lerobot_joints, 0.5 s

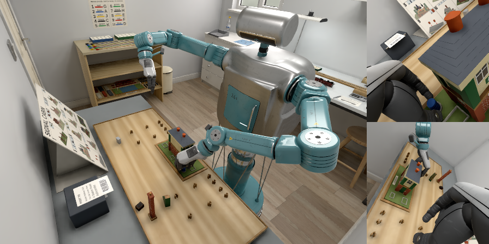R joints 117 63 -96 99 121 -69 -37, 484 -256 233, 0 0 -100, 33 94 0, 12, tips 15 28 124, 15 66 125, 6 44 74. L joints 97 40 -107 111 47 -48 79, 518 91 45, -4 -20 -98, -97 26 -1, 12, tips 15 -29 124, 15 -66 125, 7 -45 66. Torso joints 283. Base. Camera 844 542 680, -46 -66 -59, -84 54 4
{"right_j1.pos": 117.1, "right_j2.pos": 63.4, "right_j3.pos": -96.1, "right_j4.pos": 99.2, "right_j5.pos": 121.1, "right_j6.pos": -68.8, "right_j7.pos": -36.7, "right_grip.pos": 13, "right_thumb_x.pos": 14.6, "right_thumb_y.pos": 27.7, "right_thumb_z.pos": 124.0, "right_index_x.pos": 15.4, "right_index_y.pos": 65.9, "right_index_z.pos": 125.5, "right_middle_x.pos": 6.2, "right_middle_y.pos": 44.0, "right_middle_z.pos": 74.1, "left_j1.pos": 96.8, "left_j2.pos": 40.3, "left_j3.pos": -107.5, "left_j4.pos": 111.0, "left_j5.pos": 47.0, "left_j6.pos": -47.8, "left_j7.pos": 79.2, "left_grip.pos": 12, "left_thumb_x.pos": 14.8, "left_thumb_y.pos": -28.7, "left_thumb_z.pos": 124.5, "left_index_x.pos": 15.4, "left_index_y.pos": -65.9, "left_index_z.pos": 125.5, "left_middle_x.pos": 6.9, "left_middle_y.pos": -44.7, "left_middle_z.pos": 65.6, "t1.pos": 282.6, "forward.pos": 0.0, "left.pos": 0.0, "turn_left.pos": 0.0}

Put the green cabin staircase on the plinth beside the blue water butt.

{"right_j1.pos": 117.1, "right_j2.pos": 63.4, "right_j3.pos": -96.1, "right_j4.pos": 99.1, "right_j5.pos": 121.1, "right_j6.pos": -68.8, "right_j7.pos": -36.7, "right_grip.pos": 13, "right_thumb_x.pos": 14.8, "right_thumb_y.pos": 27.6, "right_thumb_z.pos": 124.0, "right_index_x.pos": 15.3, "right_index_y.pos": 66.2, "right_index_z.pos": 125.5, "right_middle_x.pos": 6.1, "right_middle_y.pos": 44.0, "right_middle_z.pos": 73.7, "left_j1.pos": 99.5, "left_j2.pos": 40.9, "left_j3.pos": -106.3, "left_j4.pos": 112.3, "left_j5.pos": 50.9, "left_j6.pos": -49.5, "left_j7.pos": 77.5, "left_grip.pos": 12, "left_thumb_x.pos": 15.0, "left_thumb_y.pos": -28.6, "left_thumb_z.pos": 124.5, "left_index_x.pos": 15.4, "left_index_y.pos": -65.3, "left_index_z.pos": 125.5, "left_middle_x.pos": 6.4, "left_middle_y.pos": -43.4, "left_middle_z.pos": 70.5, "t1.pos": 282.6, "forward.pos": 0.0, "left.pos": 0.0, "turn_left.pos": 0.0}
